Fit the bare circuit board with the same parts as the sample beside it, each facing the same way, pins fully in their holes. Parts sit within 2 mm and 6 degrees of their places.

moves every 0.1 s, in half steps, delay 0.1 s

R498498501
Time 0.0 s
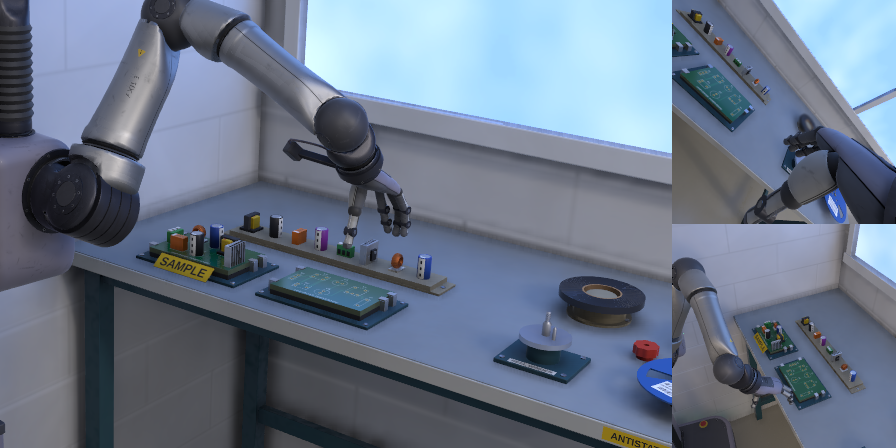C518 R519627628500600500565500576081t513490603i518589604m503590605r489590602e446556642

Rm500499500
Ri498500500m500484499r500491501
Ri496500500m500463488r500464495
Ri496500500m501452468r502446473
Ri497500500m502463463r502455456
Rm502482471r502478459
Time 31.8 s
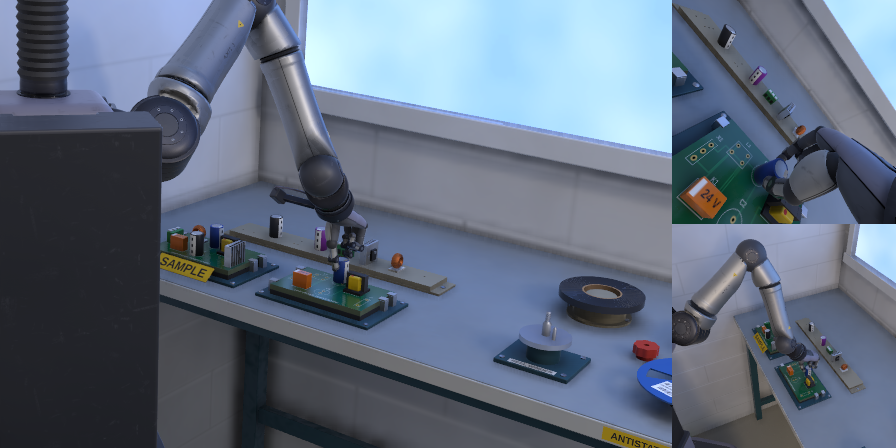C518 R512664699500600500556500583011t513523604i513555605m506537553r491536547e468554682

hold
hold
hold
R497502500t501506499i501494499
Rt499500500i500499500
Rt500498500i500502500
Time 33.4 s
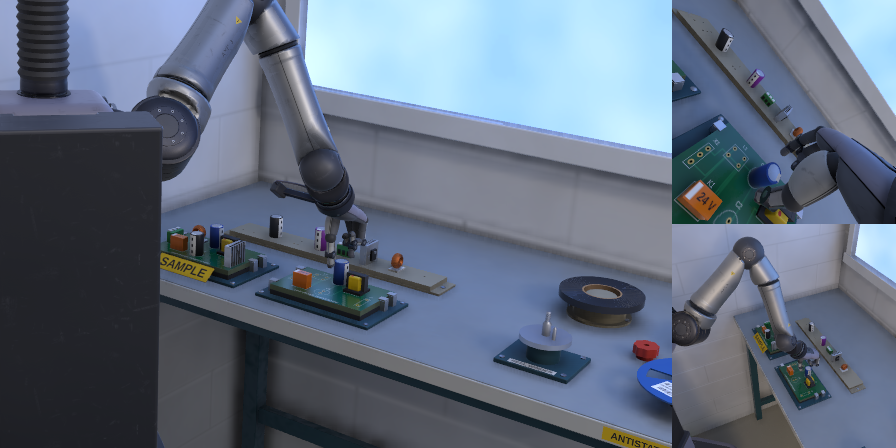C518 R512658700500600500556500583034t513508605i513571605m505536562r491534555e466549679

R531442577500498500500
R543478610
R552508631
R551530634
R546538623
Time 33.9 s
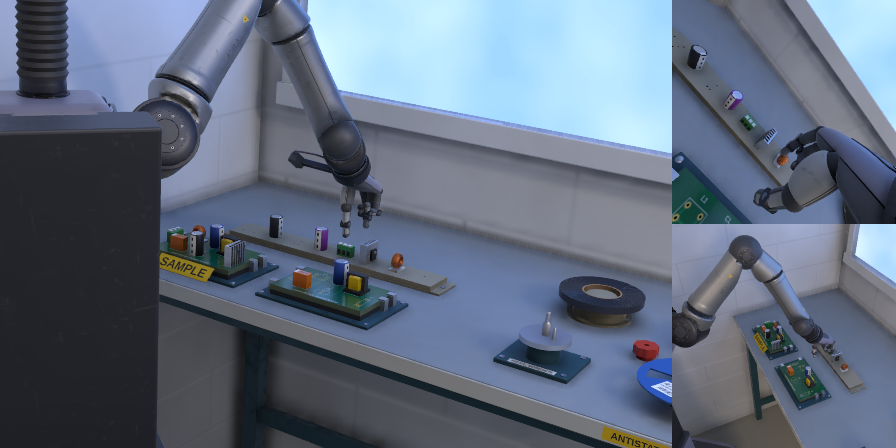C518 R520653720499600499555501583034t513507605i513571605m505536562r491534555e474549674

R534536595502500499500
R523532563
R514524535
R506516518
hold
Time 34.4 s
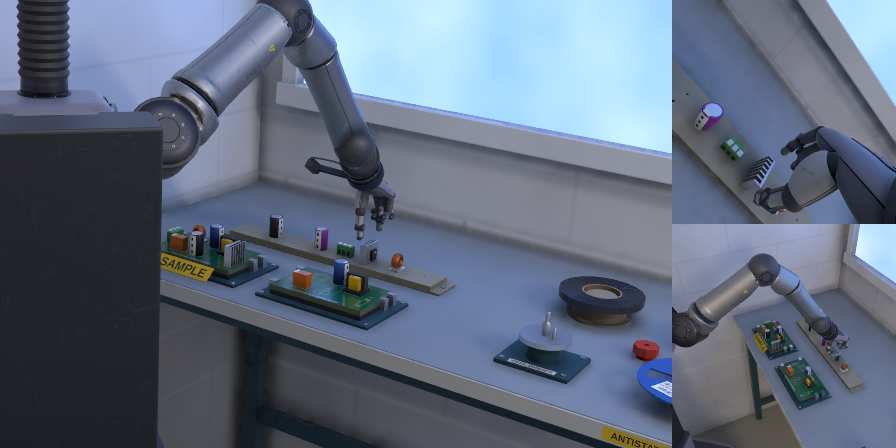C518 R525660733500600500555500583034t513507605i513572605m505536562r491534555e483559676

R498504501
hold
hold
hold
R497508500
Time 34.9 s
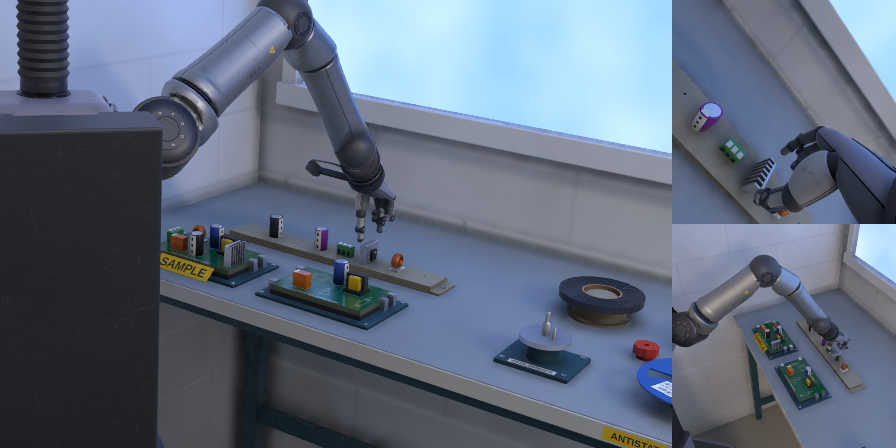C518 R525660734500600500555500583034t513507605i513572605m505536562r491534555e482560677

R497518500
R498526501500498500500
R498530501t500503500i500496500
R499526498t500504500i500495500
R499520498
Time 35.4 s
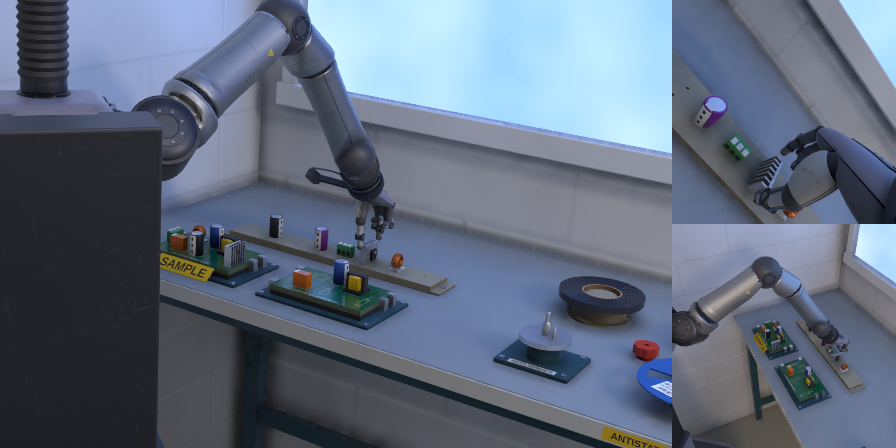C518 R525665734500600500555500584031t513509605i513569605m505536562r491534555e481563681

Rt499504500i499495500
R497504500t499504500i499495500
Ri500495500
Rt500499500i501499500
Rt500503499i501495499
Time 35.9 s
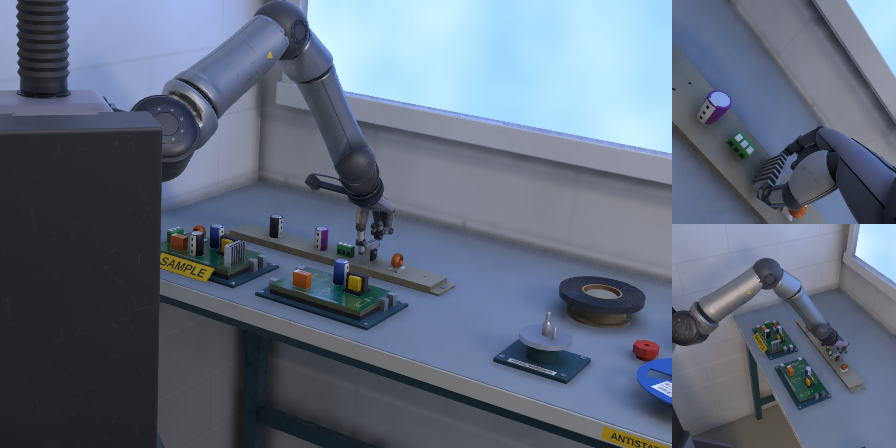C518 R525667734500600500555500584026t512512605i512564606m505536562r491534555e481564682

Rt501508499i501491499m500500498r500500498
R499498498t501512498i501489498m500500497
R499488498r500500498
R498476494500506500500t501513498i501488498m500500497r500500498
R496458485500520500500m500500497r500500498
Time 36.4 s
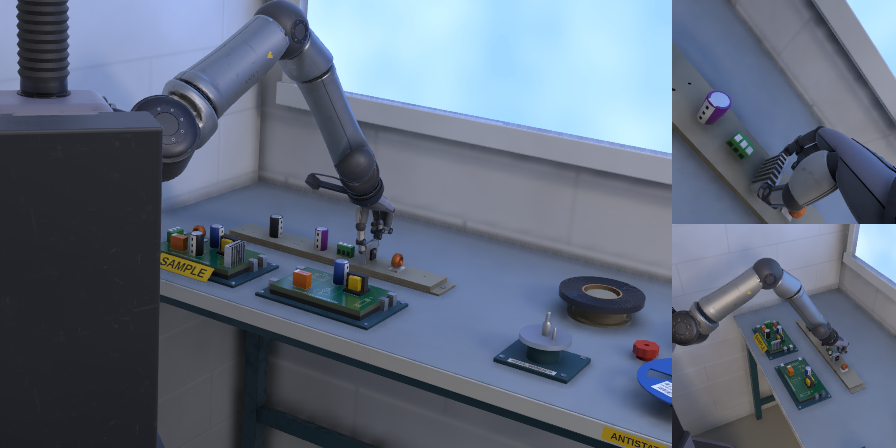C518 R526666734500600500555500583024t513513604i513563605m505536559r491534553e481563681

R495444474500542500500r500500498
R495438456500568500500m500500497r500500498
R494440442499590498500
R494448432499606498500m500500498r500500498
R493454428500612500500
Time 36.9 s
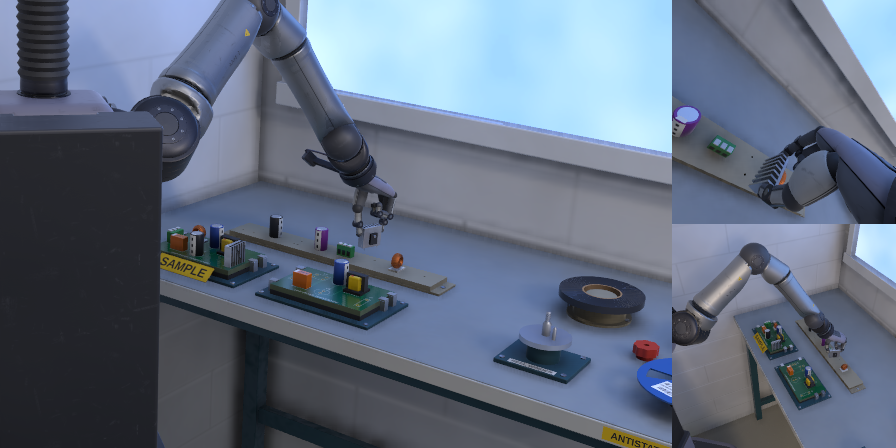C518 R525655725500600500586500551024t513513604i513563605m505536555r491534550e464555685

R493460425500614500500m500501498r500501498e424490515
R493464425500616500500e444494509
R493468425500616500500e462500509
R492470426499616498500m500501499r500501498e476504508
R492472426499616498500
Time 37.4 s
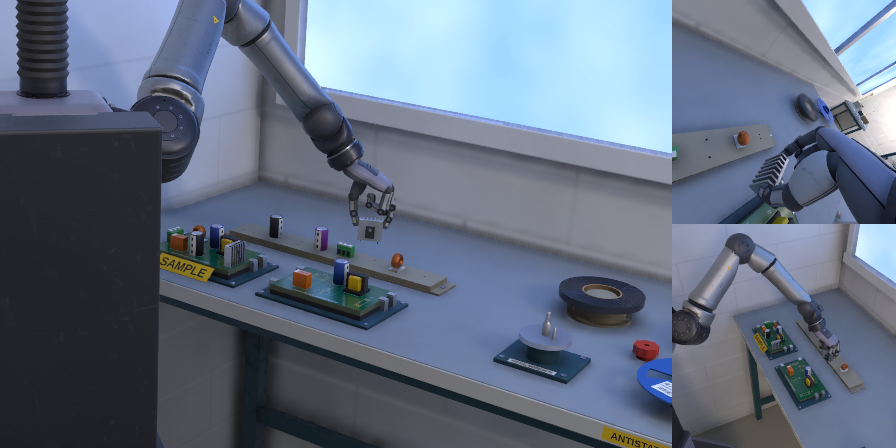C518 R524648711500600501597500474024t513513604i513563605m505538553r491535548e453554688

R492474426500618500500
R493478425500618500500
R493482425498618501500
R492486423498618501500e541518504
R493488425498618501500
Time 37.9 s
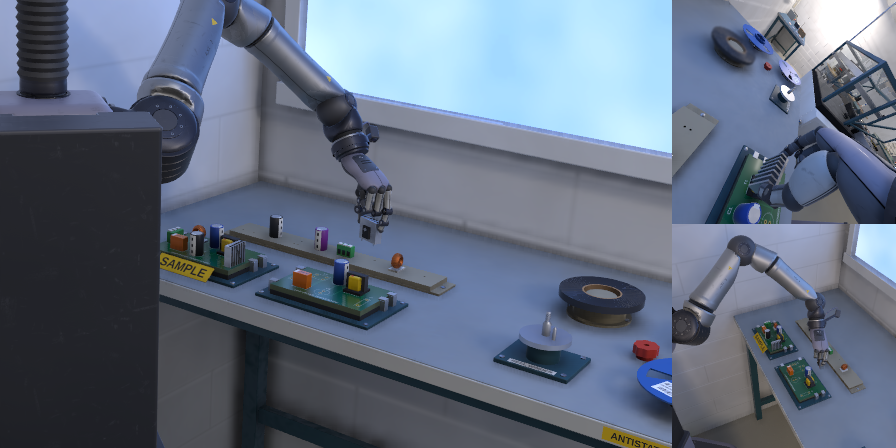C518 R523644696500600501548500412025t513513604i513563605m505538553r491536547e455557689

R492494423498618501500
R492502423498616501500
R493518425498614501500
R493536430500608500500
R495562444500586500500e571540491
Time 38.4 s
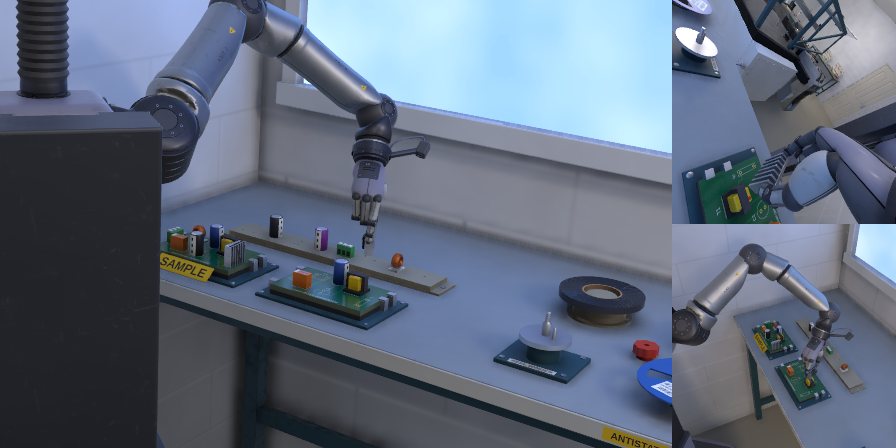C518 R522646682500600500471500404025t513513604i513563605m505538553r491536547e467561689

R497580460500562500500e566546495
R496580475500536500500e553544497
R496566488
R496546495
R496528498500502500500
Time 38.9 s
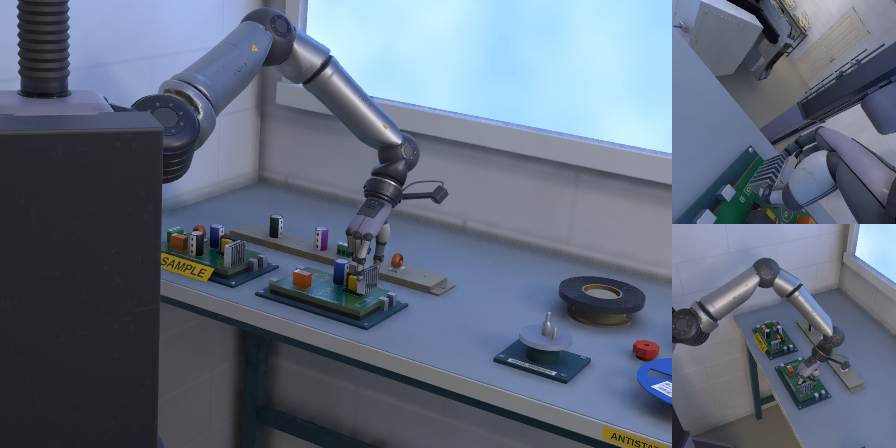C518 R522660677500600500445500416025t513513604i513563605m505538553r491536547e476569688

hold
R499506498
hold
hold
hold
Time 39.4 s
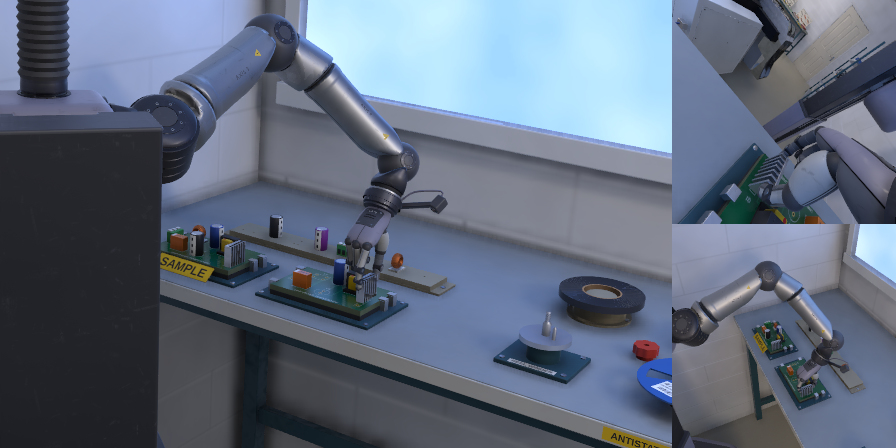C518 R522662676500600500445500416025t513513604i513563605m505538553r491536547e477570688

R497500500
R496502498
hold
R497504500
R497508500
R497512500
hold
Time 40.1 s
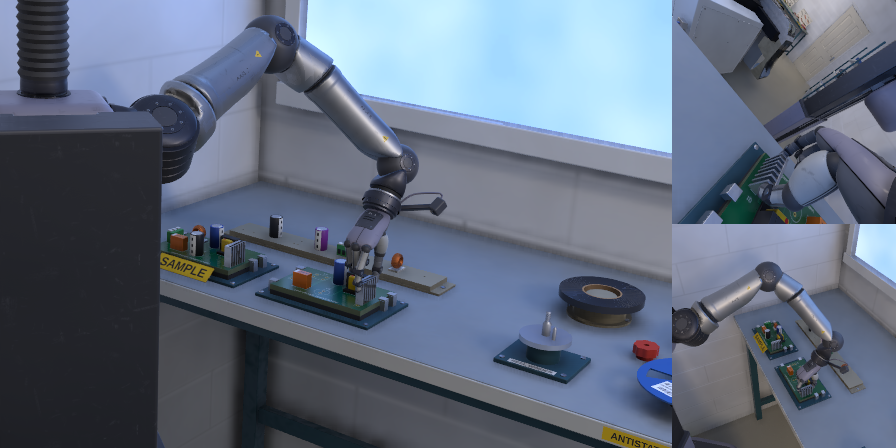C518 R522664676500600500445500416025t513513604i513563605m505538553r491536547e477571688

hold
hold
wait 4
R498500501
Rt502512499
hold
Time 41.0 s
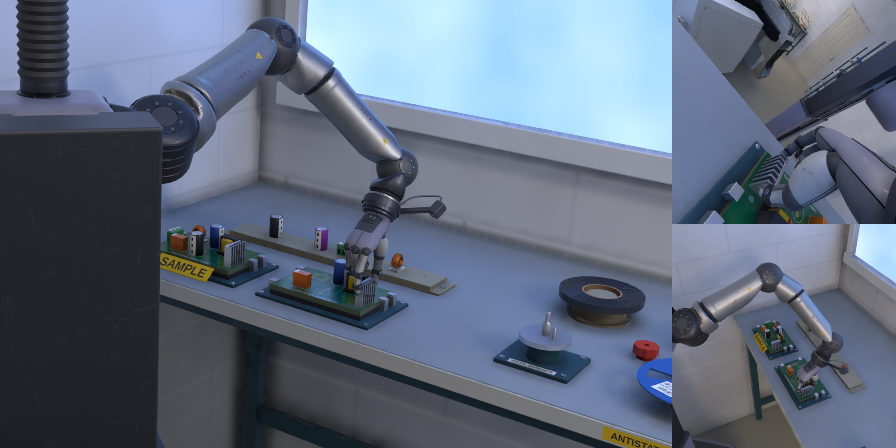C518 R521664677500600500445500416025t513513604i513563605m505538553r491536547e478572689

hold
R497502500t500506499i500494499
Rt499500500i500500501
R499504498t499498500i500502500
Rt499497500i500503500
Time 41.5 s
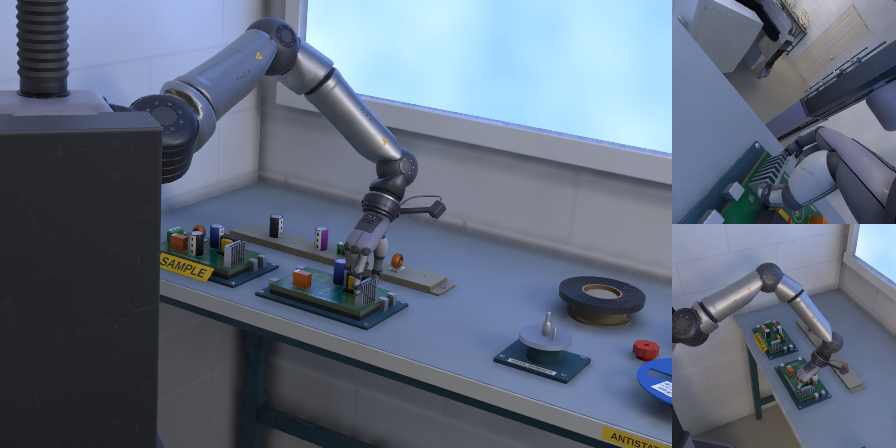C518 R521665677500600500445500416027t514512605i512564606m505538553r491536547e478572689

Rt499496500i500504500
Rt499495500i500507500m500499502r500499502
R498496501t500497500m500500505r500498505
R500494503t500499500m500500505r500498507
R500484503i500501500m500500505
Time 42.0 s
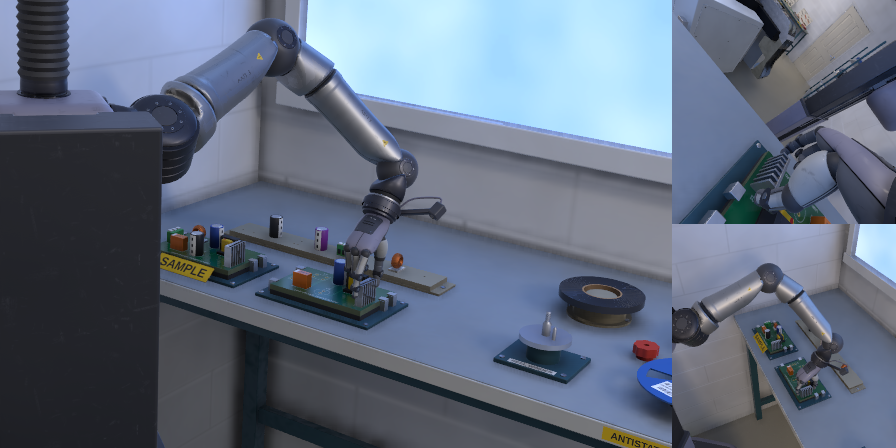C518 R522665677500600500445500416035t513507605i512571606m505538556r491534551e478572689

R501472504502496499500m500500504r500500504
R504460519500482500500m500499504
R511454537500466500500m500499503r500500502
R519462566500444500500
R527474585500424500500t500504500i501498500m500500501
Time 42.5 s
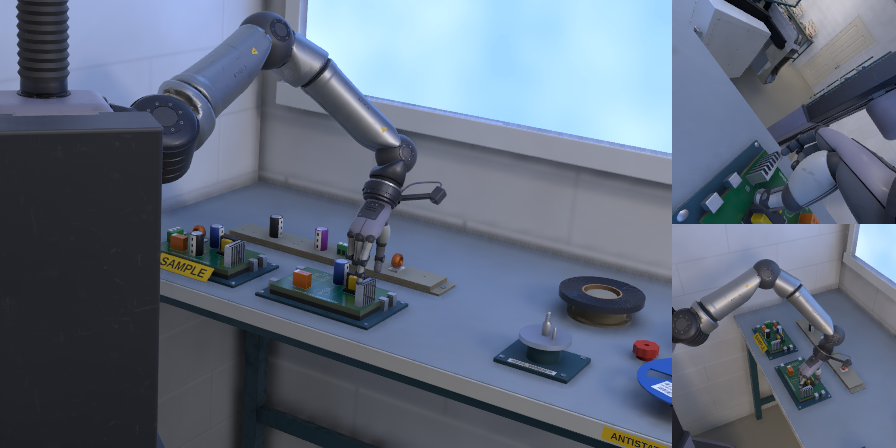C518 R523658682500600500458500409034t513507605i512571606m505537562r491534555e474569690

R532488599500412500500t500511500i501490500
R534498605500406500500t500511500i500490500
R534506607500404500500t500510500i500489500
R534510607502404499500t500503499i500496499
R534512607502404499500t500508498i501492498m500500498r500500498e489528516
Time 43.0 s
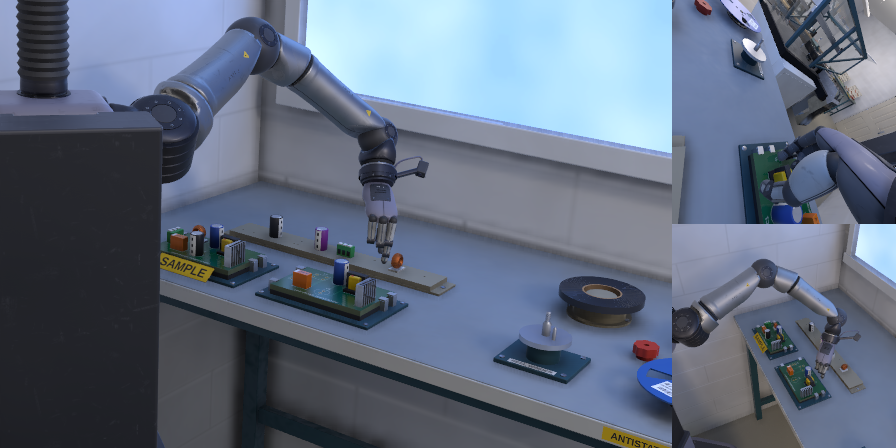C518 R530658700499600500513500401018t513518605i513560606m505537562r491534556e470573693

R532514606502406499500t500499500i500498500m500500501r501500500e496526511
R530514600502412499500t500503500i500495500m500499500r500500499
R528514587502422499500t499499501i499501501m500500501r500500501
R521510567502440499500t500503500i500497500
R515508546500456497500t500499500i500502500
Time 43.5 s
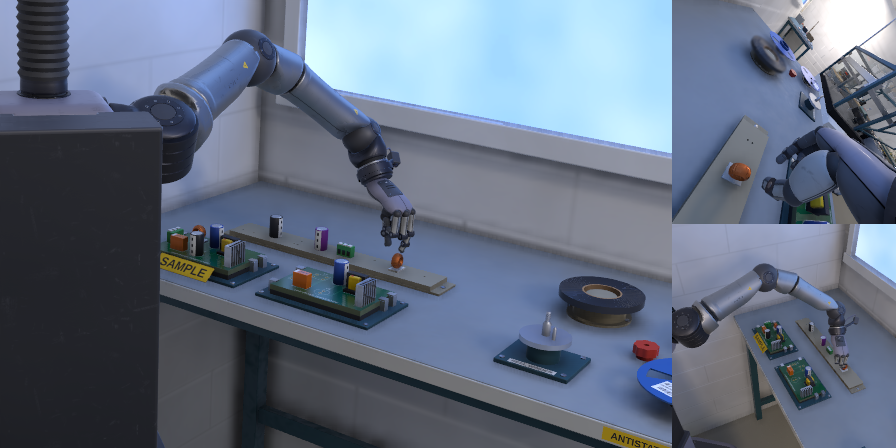C518 R537661721499600500570500429012t513521604i513556605m505536562r492534555e469579696

R509506528502472499500i500502500
R505504516500484500500t500499500
R502502506500492500500
R500500503
hold
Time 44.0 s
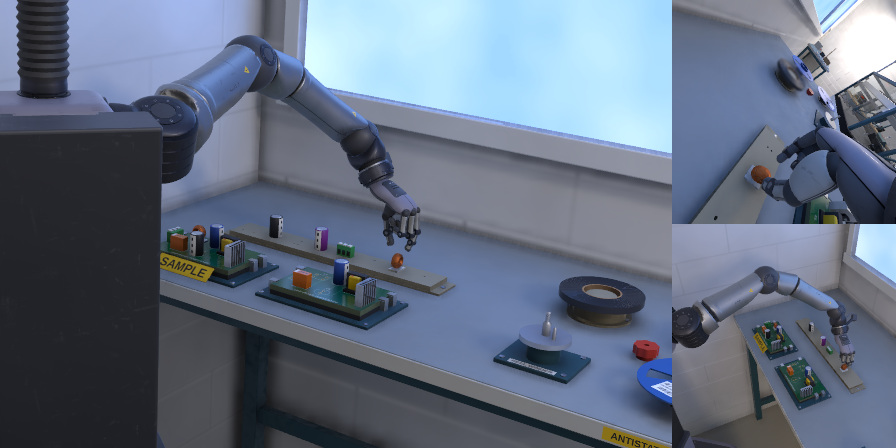C518 R538662725500600500579500438014t513521604i513558605m505537562r492534555e469580696

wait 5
R498498497
hold
hold
hold
R499508496
R499522496
R501534494
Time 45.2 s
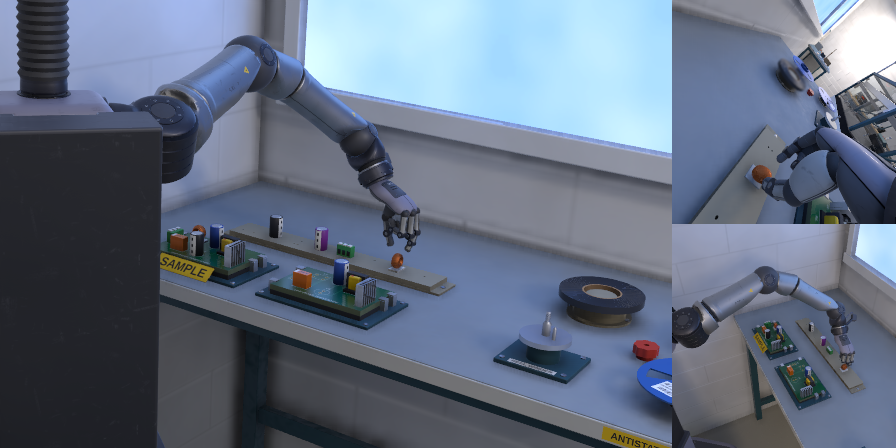C518 R538663725500600500579500438014t513521604i513558605m505537562r492534555e469581696

R499538496t500504500i500496500
R500534497t500505500i500495500
R499526498i500495500
Rt500504500i500494500
Rt500503500i500494500
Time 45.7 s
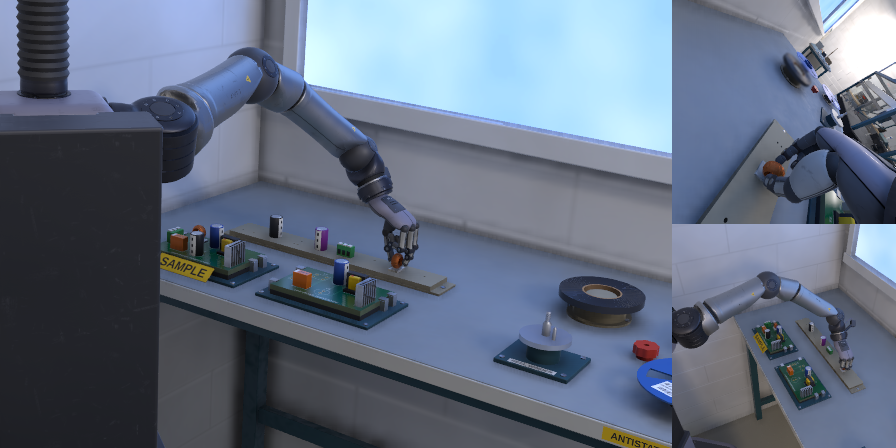C518 R538670725500600500579500438006t513526604i513553606m505537562r492534555e470586697

Rt500503500i501494500
Rt500504500i501494500
Rt500504500i501494500
Rt500504500i500498500
Rt500503499i500495498
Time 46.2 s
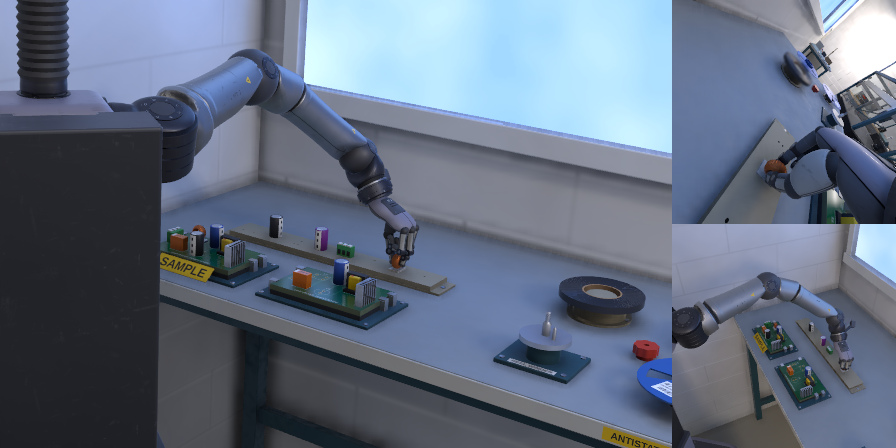C518 R538670725500600500579500438001t513529605i514547606m505537562r492534555e470586697

R499490498500498500500t500507497i501491496m500500498r500500498
R495478496500496500500t501510496i502488495m500500497
R486458491502484499500t501511496r500500497
R472446483502466499500t501511497m500500497
R454444472500442500500m500500497r500500498
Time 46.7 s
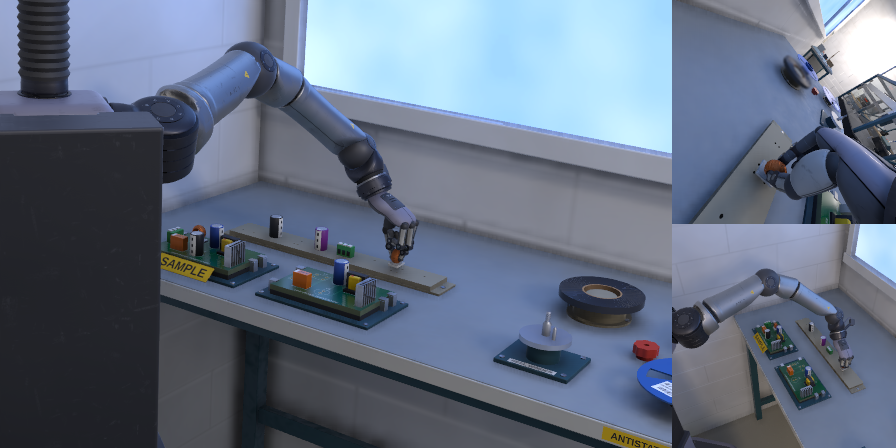C518 R537666724500600500583500444000t513530604i514544605m505537559r492534553e467579697

R435452461500420500500r500500498
R424466452499404498500
R419476449499398498500i502490496m500500497r500500498
R416486448500396500500
R414492450498394501500r500500498
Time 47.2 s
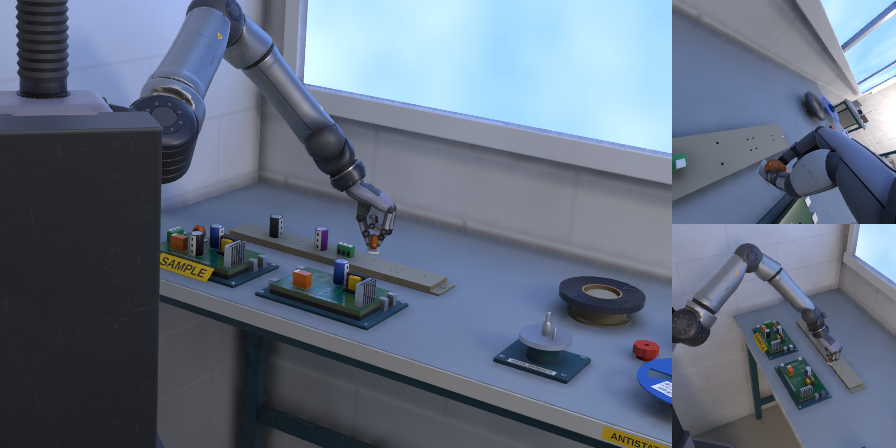C518 R525659717501600500600499495000t513530604i514544605m505537556r492534550e455564694

R413498448498394501500m500500498r500501498e447478493
R414504450498394501500
R418512454501402502500
R427520460501412502500
R447526470501436502500m500501499r500501499
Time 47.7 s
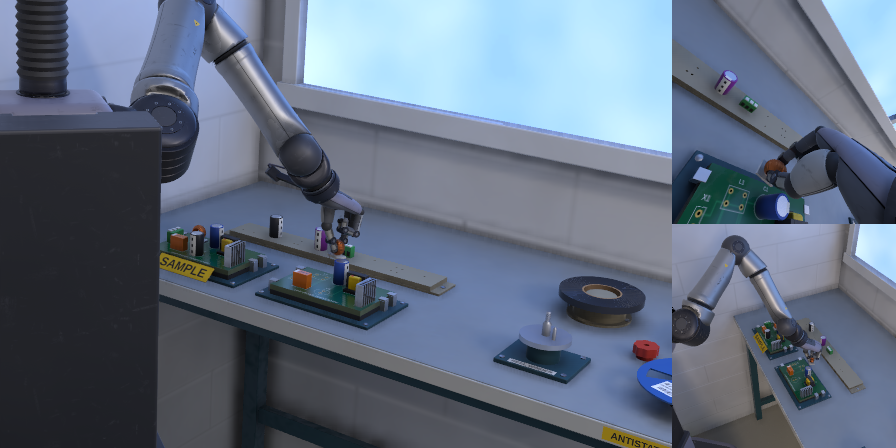C518 R508660707501600500575500566000t513531604i515544605m505537553r492535548e444560693

R466530481501458502500
R482526489
R491520494
hold
hold
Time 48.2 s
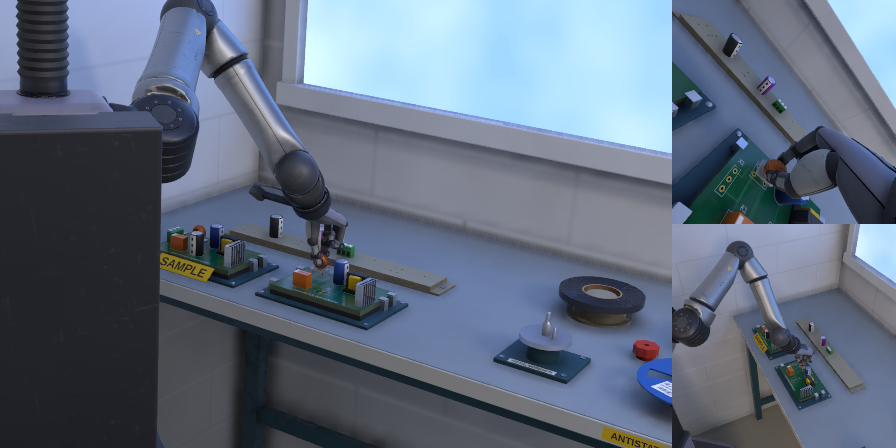C518 R503665704500600500562500579000t513531604i515544605m505538552r492536547e445565696

hold
Rt502510496
hold
hold
R502500499500504500500
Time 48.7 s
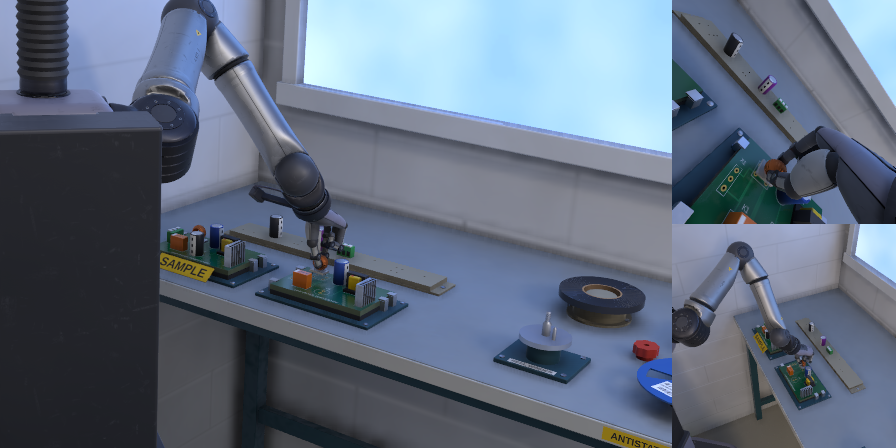C518 R504665704500600500562500579000t513531604i515544605m505538552r492536547e445565696

R502500499500508500500
R502502499500508500500
R499504498
R499508498
R499512498
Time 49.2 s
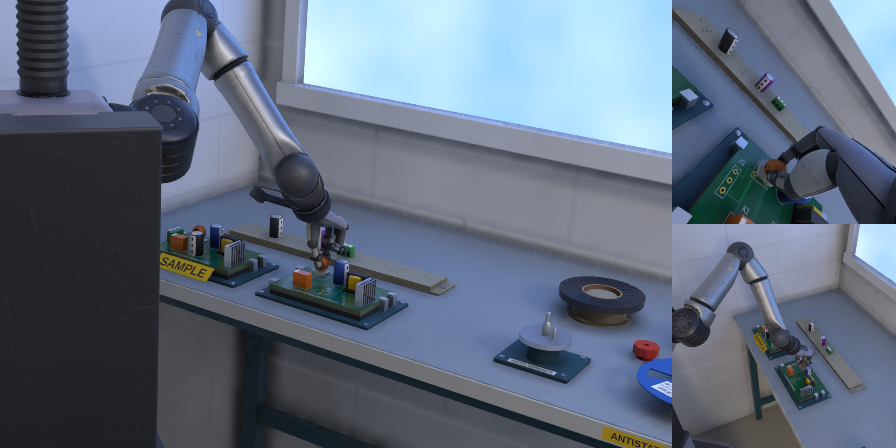C518 R504666704500600500565500576000t513531603i515544605m505538552r492536547e445566696

hold
hold
hold
hold
hold
R499500498t501505499i500495499
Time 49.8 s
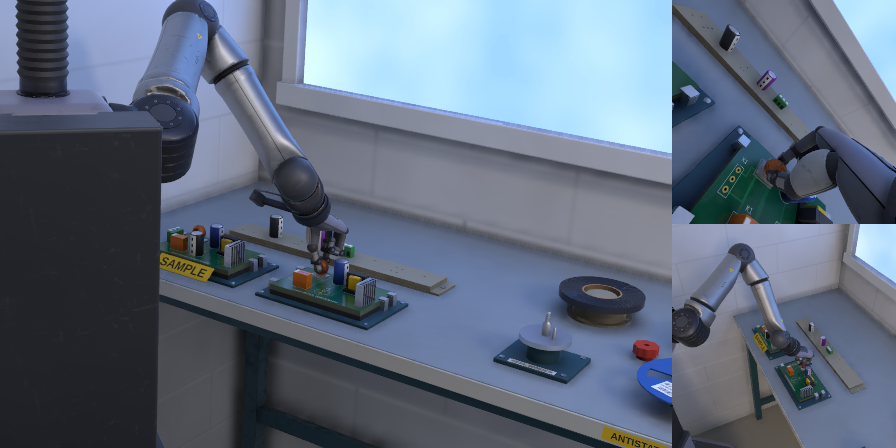C518 R504668704500600500565500576000t513531603i515544605m505538552r492536547e446567697

Rt499500500i500499500
Rt500498500i500501500
Rt500498500i500503500
R499500498t501497500i500504500
Rt500493500i499511500m500500502r500499502
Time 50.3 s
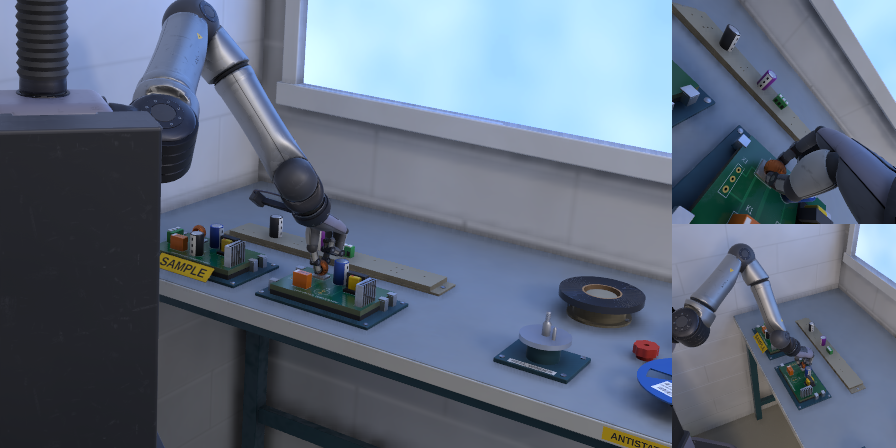C518 R504668704500600500565500576002t513527604i514546605m505538552r492536547e446567697

Rt500491500i499513499m500497504r500499504
Rt499495500i498511499m500500505r500499504
Rt500499500i499504500m500498504r500499505
Rm500500505r500499504
R496498498m500500505r500499504
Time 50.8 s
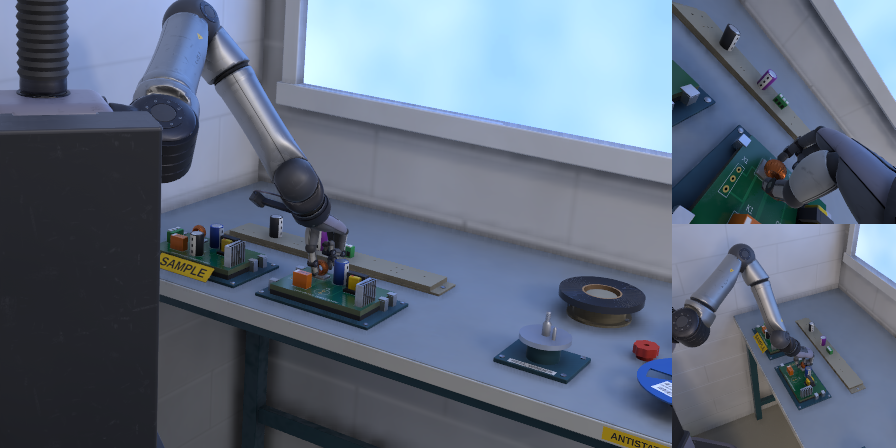C518 R504668704500600500565500576013t513521604i513558605m505536558r492534553e446567697

R496496498t500499500i500500501
R496486498m500500502
R498472497m500500501
R500444500
R499420506e481432459
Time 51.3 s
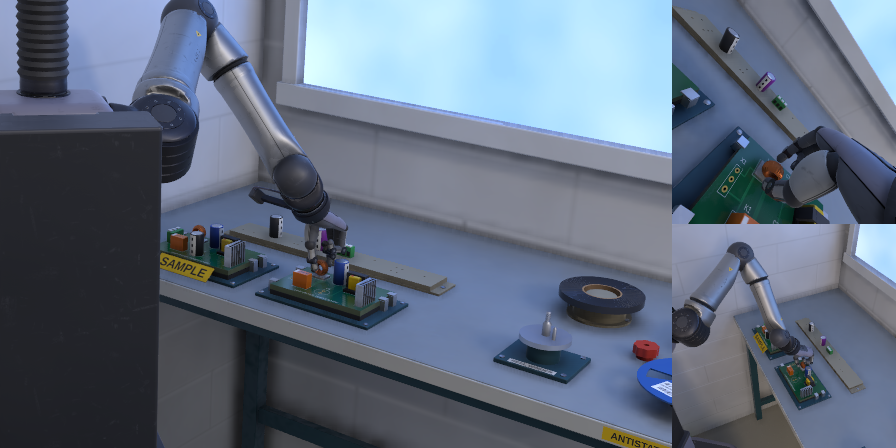C518 R504664704500600500565500576014t513520604i513559606m505536562r492533555e445564695

R504408522500498500500i500500499
R511412542500496500500
R524442575500492500500
R534478605500490500500
R540516625499488498500
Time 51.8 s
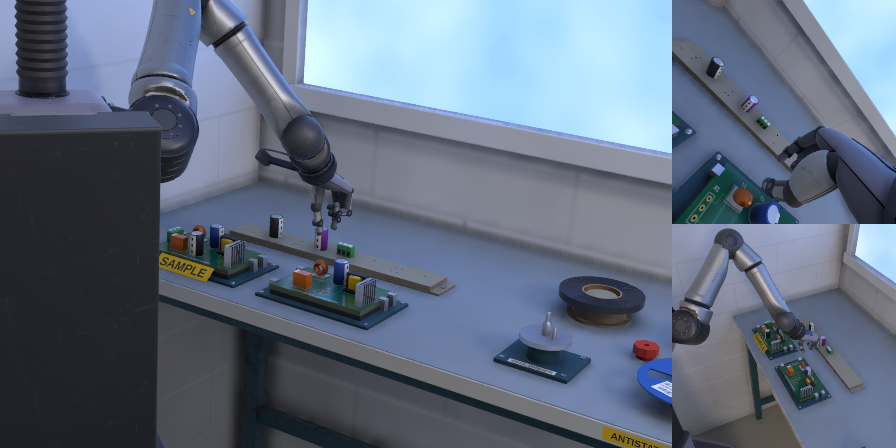C518 R507651714500600500562500579014t513520604i513558605m505536562r492533555e446552687

R540542633502488499500e563552530
R534554622502488499500e561566537
R530556603502490499500
R521546574502492499500
R513536548
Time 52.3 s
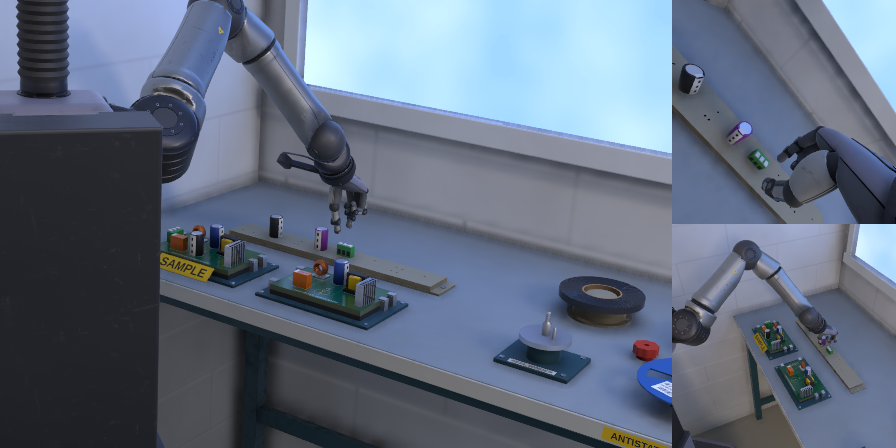C518 R514660737500600500556500583014t513520604i513558605m505536562r492533555e458562692

R506526525
R502518513
hold
hold
hold
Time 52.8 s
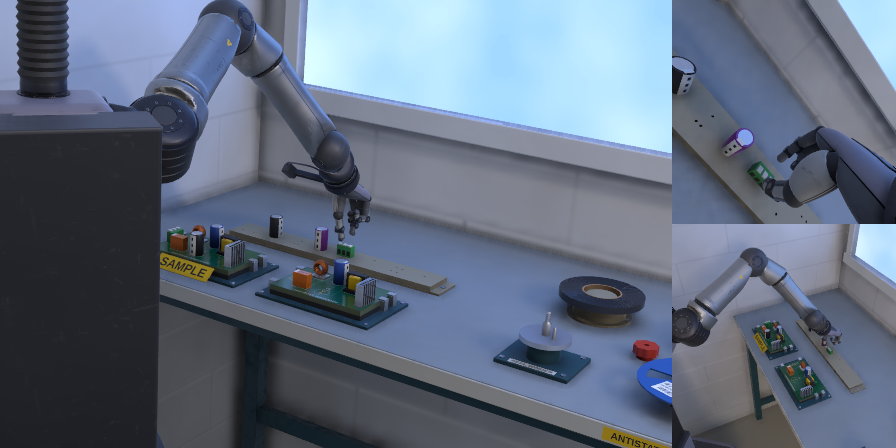C518 R515664740500600500555500583014t513520604i513558605m505536562r492533555e460566694

hold
hold
R499508498
R499518498
R499528498
R499532498t500503500i500497500
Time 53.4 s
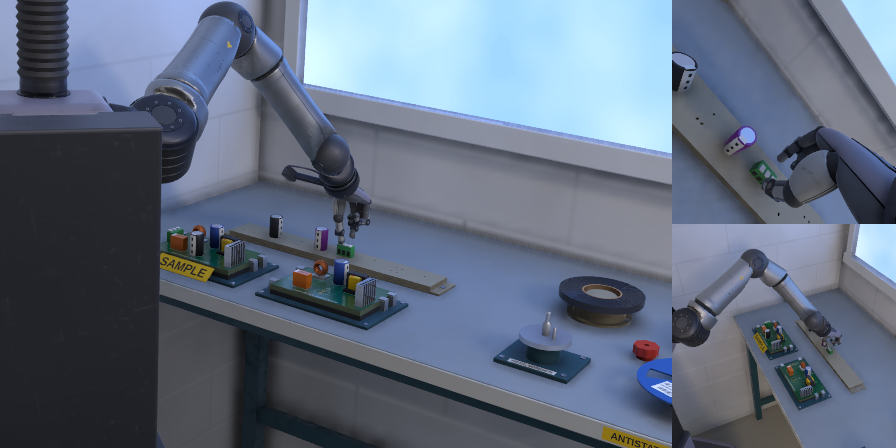C518 R515666740500600500555500584014t513520604i513558605m505536562r492533555e460568695

R499528498i500496500
R499522498t500503500
Rt500503500i500496500
Rt500503500i500496500
R497500500500498500500
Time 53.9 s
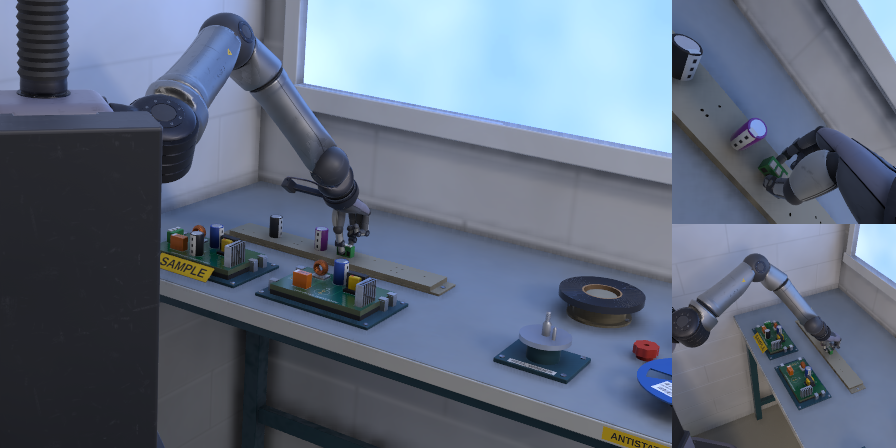C518 R515671740500600500555500583008t513524604i513553605m505536562r492533555e460572697

Rt500503500i500496500
Ri500496500
R499498498500500500500t500503500
R499496498t500501500i500498500
R499488498t500505499i501495498m500500499r500501499
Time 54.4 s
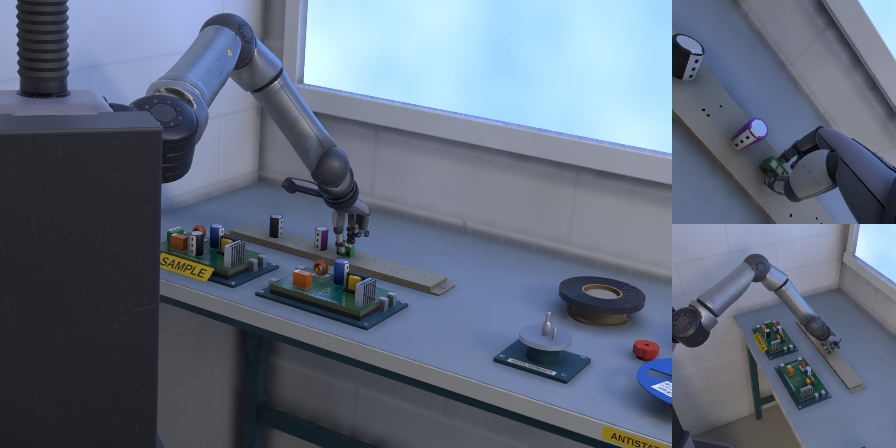C518 R515671741500600500554500584004t513526604i513550606m505536562r492533555e460572697

R496476495500504500500t501510497i502490496m500500497r500500497
R490456483500518500500
R480442467500536500500t501512497i502490497m500500497r500500498
R467440447500560500500m500500497r500500498
R457448430500582500500r500500498
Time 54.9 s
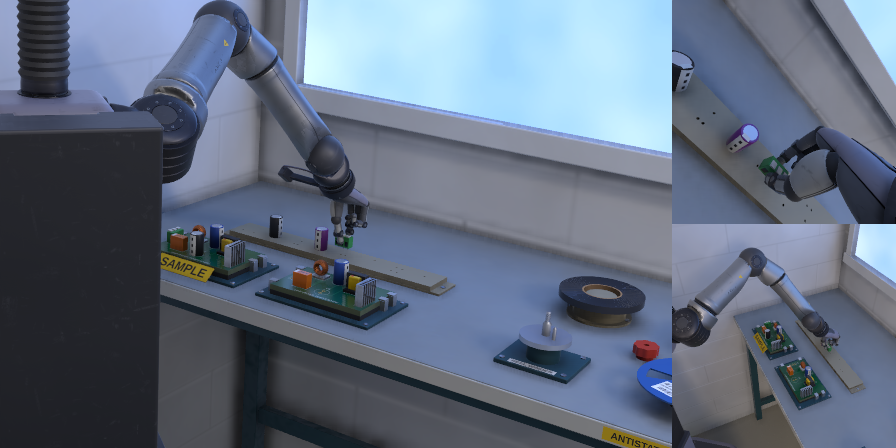C518 R513663737500600500567500574003t513528604i514549605m505536559r492534552e455564694

R450462417500596500500t501510497m500500497r500500498
R447472410500604500500
R446482405500606500500i501489496m500500497r500500498
R446486405500608500500e444474479
R444494407498608501500
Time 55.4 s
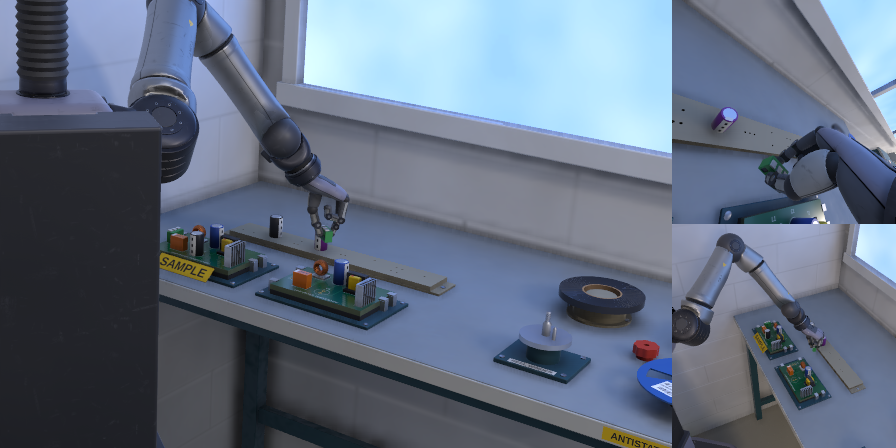C518 R503658720500600501599500515003t513528604i514549605m505537555r492534550e438557691

R446500408498608501500m500501498r500501498
R448514414498600501500
R452528423498590501500
R465538444498564501500
R479542466498540501500t502510496r500501499
